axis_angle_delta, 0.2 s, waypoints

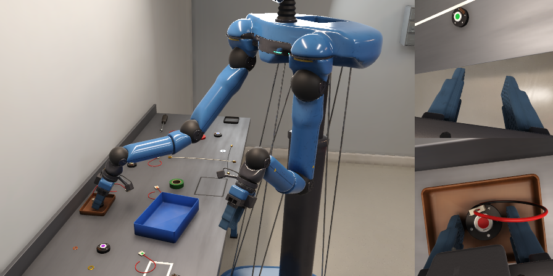R 724 -208 21, 38 -23 -90, -52 -86 0, 55. L 438 331 150, 50 9 -86, -74 -47 -48, 47. Base. Camera 999 1332 907, -41 -83 -38, -90 44 0

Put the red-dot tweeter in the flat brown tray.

right position: -0.5 0.3 0.5; gripper: 5.5
left position: 0.0 0.0 0.0
base: 0.0 0.0 0.0
